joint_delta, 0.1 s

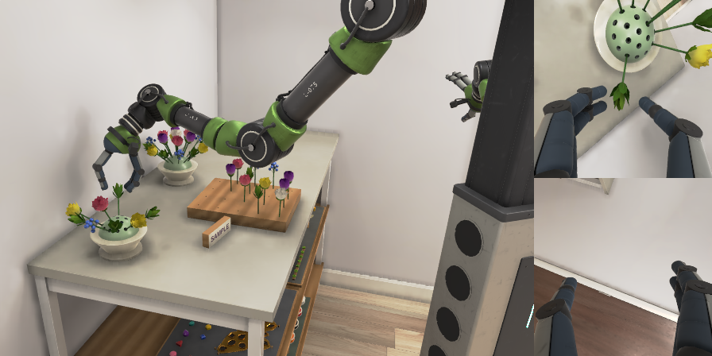R joints 17 -6 138 -13 -92 -19, 537 -380 1162, 94 -25 -22, 29 31 90, 126, tips 0 -75 146, 12 74 147, -12 74 147. L joints 38 33 69 -50 -80 -118, 489 695 987, -13 21 -97, -21 95 24, 45, tips 0 32 145, 12 -31 147, -12 -30 146. Torso joints 708. Base. Camera -648 676 1471, 87 -30 -39, -31 -95 3

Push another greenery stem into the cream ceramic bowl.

Ri500500500m500500500 L499500508501494495501t500500500i500499500m500500500 B500500500
